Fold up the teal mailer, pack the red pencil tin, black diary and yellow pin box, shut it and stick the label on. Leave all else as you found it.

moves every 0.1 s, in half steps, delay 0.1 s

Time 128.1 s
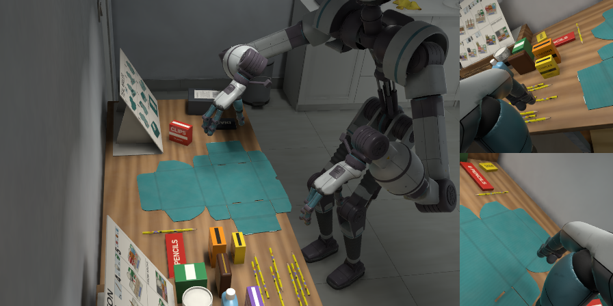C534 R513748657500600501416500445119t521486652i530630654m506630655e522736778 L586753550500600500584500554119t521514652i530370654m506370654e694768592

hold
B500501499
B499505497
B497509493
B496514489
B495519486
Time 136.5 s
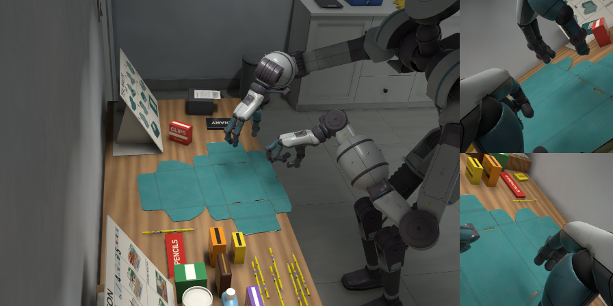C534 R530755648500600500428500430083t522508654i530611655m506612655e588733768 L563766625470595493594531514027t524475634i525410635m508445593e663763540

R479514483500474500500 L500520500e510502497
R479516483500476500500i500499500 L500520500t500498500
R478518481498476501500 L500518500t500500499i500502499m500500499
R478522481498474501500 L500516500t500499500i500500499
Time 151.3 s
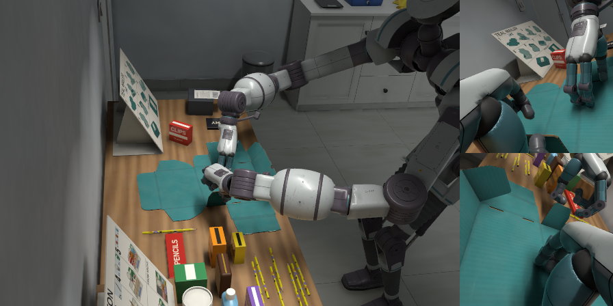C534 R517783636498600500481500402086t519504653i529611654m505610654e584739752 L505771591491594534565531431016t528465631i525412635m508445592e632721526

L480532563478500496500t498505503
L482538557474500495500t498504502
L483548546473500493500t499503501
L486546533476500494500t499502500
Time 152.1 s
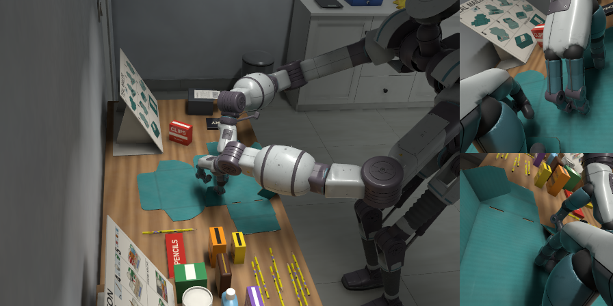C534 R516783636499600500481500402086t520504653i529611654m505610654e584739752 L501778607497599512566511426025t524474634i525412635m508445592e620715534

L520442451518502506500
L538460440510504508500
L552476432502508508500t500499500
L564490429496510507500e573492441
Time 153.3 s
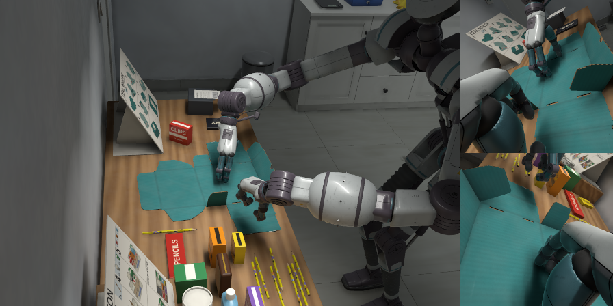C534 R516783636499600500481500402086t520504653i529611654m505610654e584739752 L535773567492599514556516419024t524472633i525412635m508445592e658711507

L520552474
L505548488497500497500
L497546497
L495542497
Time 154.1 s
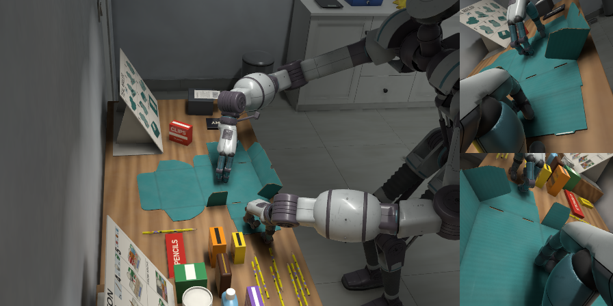C534 R516783636499600500481500402086t520504653i529611654m505610654e584739752 L541788560496599511555511417023t524472633i525412635m508445592e661716507

L492508508
L490508517
L488510524
L488510524
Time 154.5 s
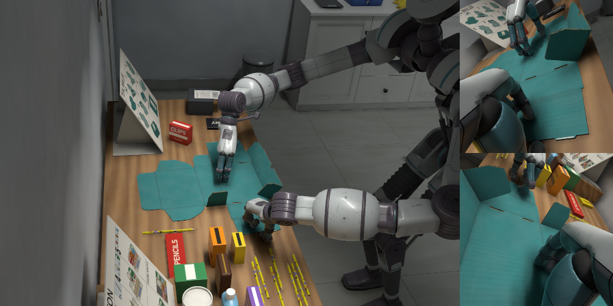C534 R516783636499600500481500402086t520504653i529611654m505610654e584739752 L540788563497599511555511417023t524472633i525412635m508445592e660716507

L487510522502502499500
L488512524t501499500
L490512523e489500505
Lt502496499
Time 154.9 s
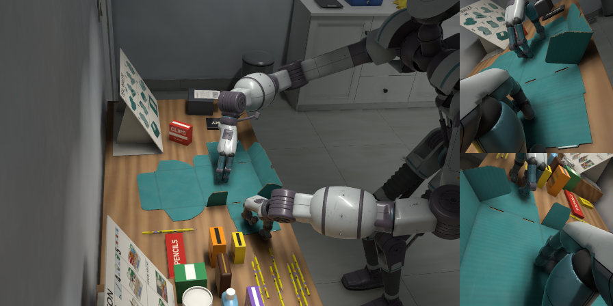C534 R517783635498600500481499402086t519503653i528610654m505609654e584739752 L540788565497599511555511417027t523476634i525412635m508445592e659716508

L490510517509500502500t503495498
L492504517513500503500t503494497
L492496517516498504500t503492497
L490490517516498504500t504491496
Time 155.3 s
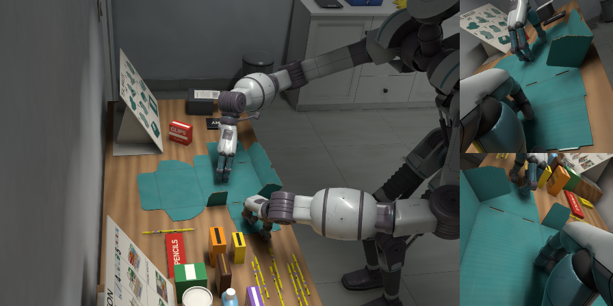C534 R517783636499600500481499402086t519503653i528610654m505609654e584739752 L539787565495598517554517418029t523478636i525412635m508445592e660717508

L490484517515498502500t503490495
L491482519515500502500t503488495
L489482522513500503500t503487494
L489484522511498501500
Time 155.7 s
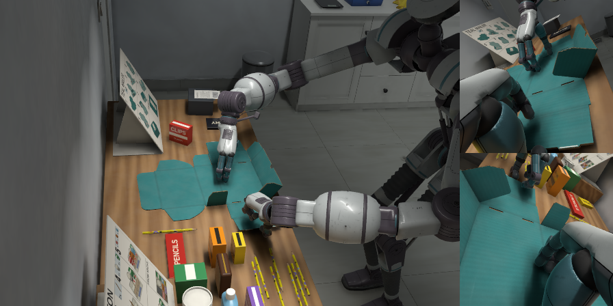C534 R517783636498600499481499402086t519502653i528609654m505608654e585739752 L539782566494597525553525419028t524477634i525412635m508445592e661718508

L490486523509498502500t503487495
L490490523509498502500t502489497
L489490522508498500500
L490492515506500500500t500493501
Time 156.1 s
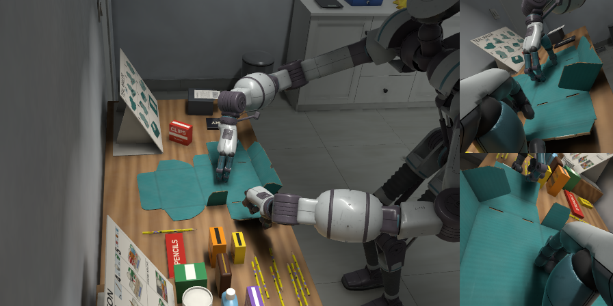C534 R517783636498600500481499402086t519503653i528610654m506609654e585739752 L539776569492595531553530421020t526469628i525412635m508445592e662718508

L493496498502500499500t499495502
L499500480496498499500t498498503e506484490
L500506469493498498500t498502503
L502514470493500498500t499506503
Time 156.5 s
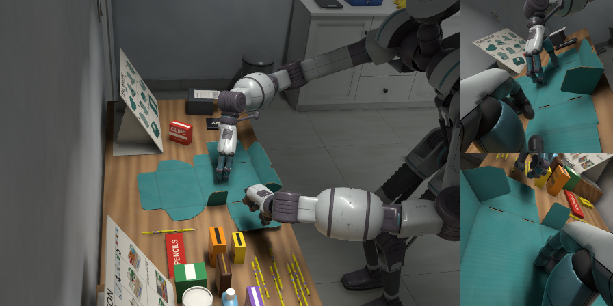C534 R516783636499600500481499402086t519503653i528610654m506609654e584739752 L539775567492595530554529421016t525465631i525412635m508445592e662717507

L500530477493500498500t499507502
L497542482493500498500
L499548488495500497500
L497546490495500497500
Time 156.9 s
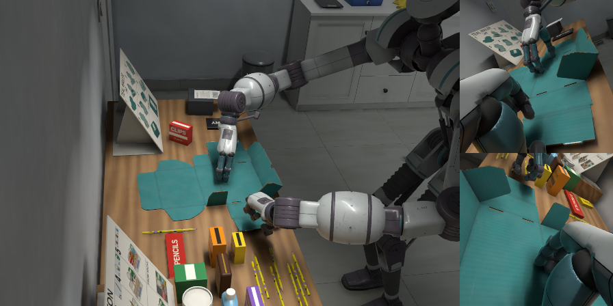C534 R516783636499600500481499402086t519503653i528610654m506609654e584739752 L540781562494597525554525419023t524472634i525412635m508445592e663717507

L495540495
L494530502
L495520503
L496510499
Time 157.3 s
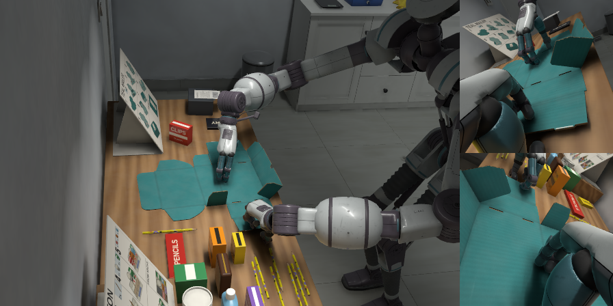C534 R516783636499600500481499402086t519503653i528610654m506609654e584739752 L540787561494597524554523419023t524472633i525412635m508445592e662720508

hold
L496510499500500500500
Lt500501500e499492496
L494510508
L492508517
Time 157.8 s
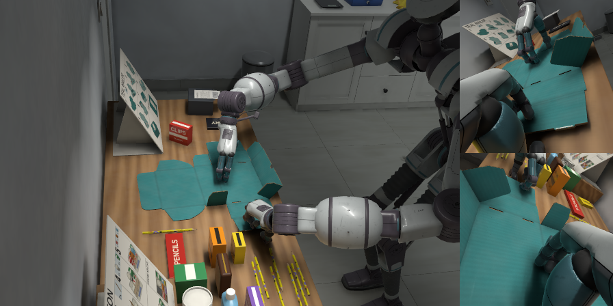C534 R517783636499600500481499402086t519503653i528610654m506609654e584739752 L540787561494597523554522419023t524472633i525412635m508445592e662718508

L492508523
L492508523
L493506519502500499500
L492502517504500501500
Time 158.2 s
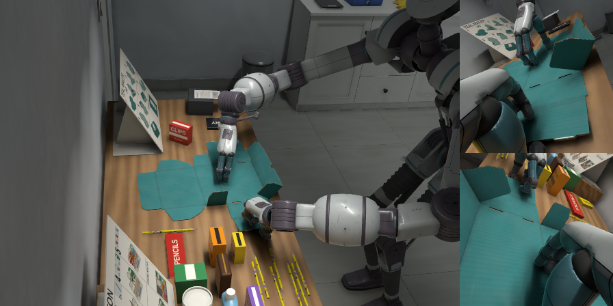C534 R516783636499600500481499402086t519503653i528610654m506609654e584739752 L539787565494597523554522419024t524473633i525412635m508445592e661719508

L493494512506500500500
L493486506509500502500
L493478504509500502500
L495476503508500500500t501499500
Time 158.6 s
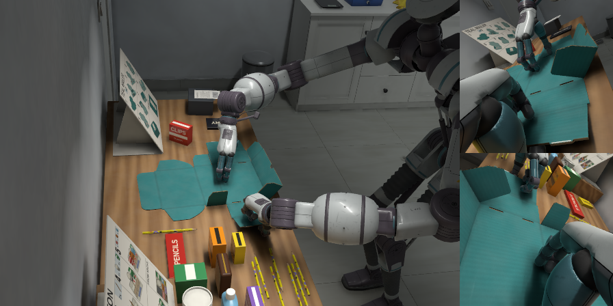C534 R516783636499600500481499402086t519503653i528610654m506609654e584739752 L539784568493596528554527420024t524473633i525412635m508445592e661720508

L493470506506500500500
L492464508504500501500
L490454515507500502500
L489448522511500501500e498486494
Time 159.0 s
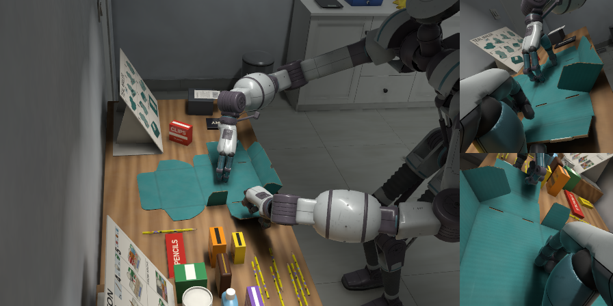C534 R516783636499600500481499402086t519503653i528610654m506609654e584739752 L538777570492595531553530421024t525473634i525412635m508445592e662719508

L487446530511500501500
L485448537511500501500t500499499
L484454548504500499500
L482460555498500499500
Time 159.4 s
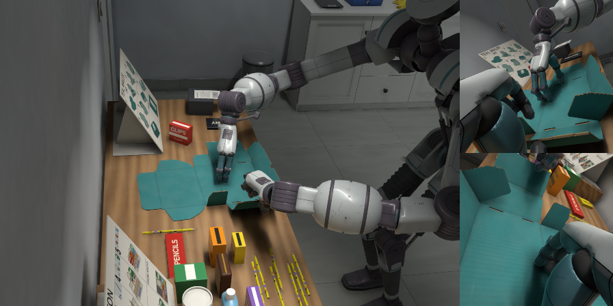C534 R516783636499600500481499402086t519503653i528610654m506608654e584739752 L537763578490592538553537424024t525473633i525412635m508445592e660716507

L479468561493500498500e467476507
L478480566491500496500t499499500e461476510
L477488568491500496500e458482513
L477500570491500496500e457490518
